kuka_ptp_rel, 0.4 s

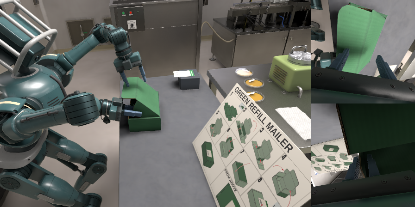R joints 113 20 -120 133 -155 98 -57, 471 -68 99, 97 -2 -25, 2 100 -2, 22. L joints 120 21 -91 92 105 -91 -20, 467 36 193, 25 -6 -97, 97 -2 26, 70. Torso joints 257. Base. Camera 522 -849 648, 2 84 -55, 100 -6 -5

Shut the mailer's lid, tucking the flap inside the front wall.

R: PTP_REL {A1 4.39, A2 10.32, A3 16.66, A4 1.58, A5 35.76, A6 -9.65, A7 -13.43}
L: PTP_REL {A1 0.10, A2 -0.03, A3 0.21, A4 -0.23, A5 0.11, A6 -0.31, A7 -0.13}
L: GRIP(70.4)
